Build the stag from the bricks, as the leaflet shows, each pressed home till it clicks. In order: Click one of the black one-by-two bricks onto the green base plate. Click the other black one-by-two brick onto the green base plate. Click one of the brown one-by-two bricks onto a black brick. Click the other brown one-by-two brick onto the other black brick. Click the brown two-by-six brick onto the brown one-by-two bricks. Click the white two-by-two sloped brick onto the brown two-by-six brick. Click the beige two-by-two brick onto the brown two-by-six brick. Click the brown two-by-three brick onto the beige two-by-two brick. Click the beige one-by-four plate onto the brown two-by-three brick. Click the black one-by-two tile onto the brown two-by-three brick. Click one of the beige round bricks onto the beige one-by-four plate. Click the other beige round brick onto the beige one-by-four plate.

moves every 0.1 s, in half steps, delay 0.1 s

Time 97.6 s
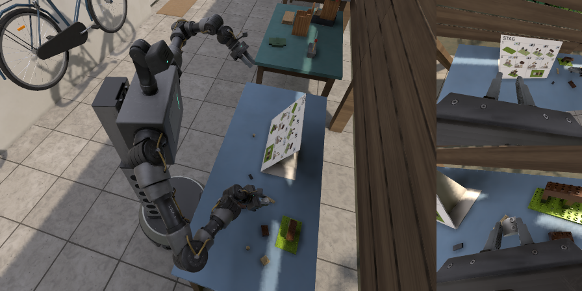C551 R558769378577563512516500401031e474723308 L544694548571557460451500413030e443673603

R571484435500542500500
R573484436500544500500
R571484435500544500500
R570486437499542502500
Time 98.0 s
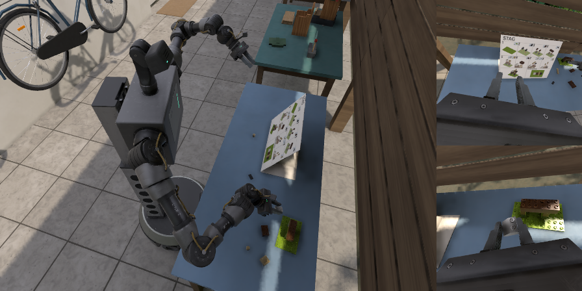C551 R572766365577563491488501401031e481723314 L544694548571557460451500413030e443673603

R564492441497538501500
R550506454498530499500
R533522470498522499500
R516526486
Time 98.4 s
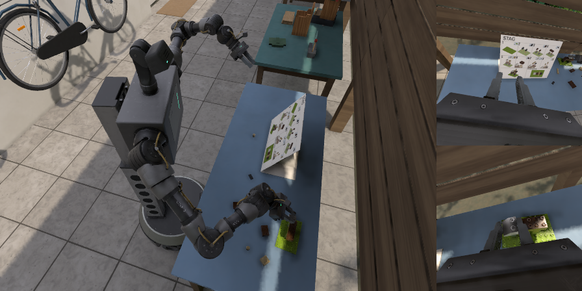C551 R583766355573563473465500406031e488724320 L544694548571557460451500413030e443673603

R505520494500504500500
R499510497
R497506501
hold
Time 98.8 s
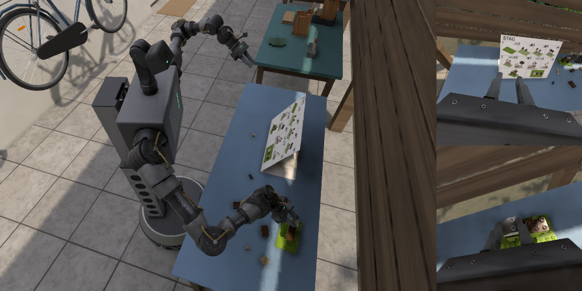C551 R584769353572563470462500408031e488724320 L544694548571557460451500413030e443673603

hold
hold
R500504500
R500508500
R500512500
